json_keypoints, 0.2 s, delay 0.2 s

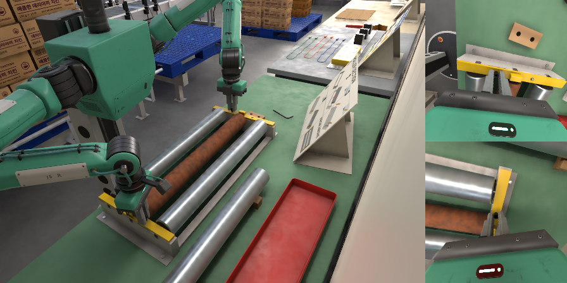R 464 -434 930, 0 0 -100, 19 -98 0, 11. L 481 174 931, 0 1 -100, 99 -16 0, 12. Base. Camera 856 -779 1517, -36 72 -59, 91 41 -6
{"right": {"points": [463.7, -433.3, 1050.0, 460.6, -418.1, 930.0, 466.7, -449.0, 930.1]}, "left": {"points": [481.0, 172.7, 1051.0, 497.2, 171.2, 931.0, 465.5, 176.2, 931.0]}, "base": [0.0, 0.0, 0.000]}

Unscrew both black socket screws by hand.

{"right": {"points": [464.5, -434.1, 1050.2, 460.2, -413.4, 930.2, 468.4, -455.0, 930.2]}, "left": {"points": [481.0, 172.7, 1051.3, 504.6, 170.0, 931.4, 458.1, 177.4, 931.3]}}
